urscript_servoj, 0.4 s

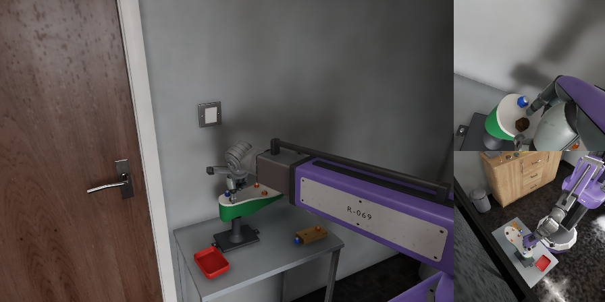R joints -14 86 90 -24 -58 45, 707 116 211, -2 1 -100, 92 -38 -2, 15, tips 15 24 122, 15 71 123, 6 36 87, -8 31 78, -18 32 70. Torso joints 694. Base. Camera -53 488 755, 83 -39 -41, -43 -90 -2
servoj([-0.2500, 1.5001, 0.090, -0.4207, -1.0143, 0.7808])
rq_move(215)
set_thumb([0.015, 0.024, 0.122])
set_index([0.015, 0.071, 0.123])
set_middle([0.006, 0.036, 0.087])
set_ring([-0.008, 0.031, 0.078])
set_little([-0.018, 0.032, 0.070])
set_torso([0.694])
set_base([0.000, 0.000, 0.0000])

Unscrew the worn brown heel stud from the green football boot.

servoj([-0.3408, 1.5029, 0.175, -0.6389, -1.5725, 1.6771])
rq_move(216)
set_middle([0.006, 0.036, 0.086])
set_base([0.000, 0.000, -0.0002])
